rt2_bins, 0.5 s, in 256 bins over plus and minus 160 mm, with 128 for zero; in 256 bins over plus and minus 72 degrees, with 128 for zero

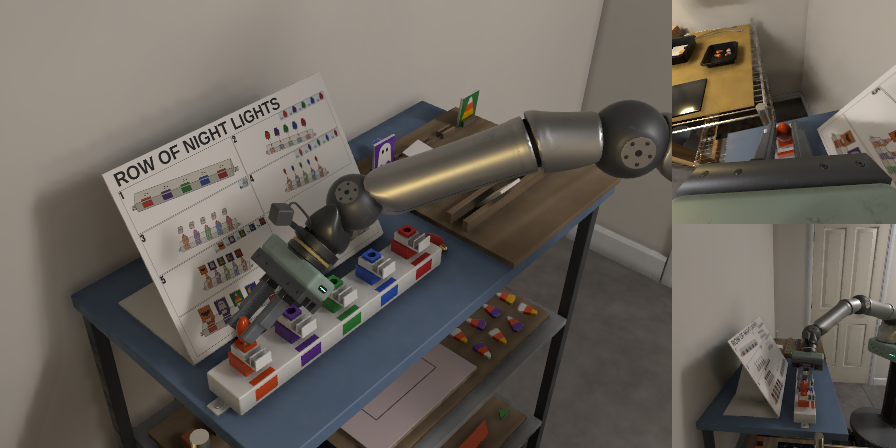R 837 347 966, 47 68 -56, 82 -57 0, 21. Base. Camera 493 1015 1703, 24 -76 -61, -95 -30 0

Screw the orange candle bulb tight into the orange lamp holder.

0 127 129 126 128 128 77 214 128 128 128
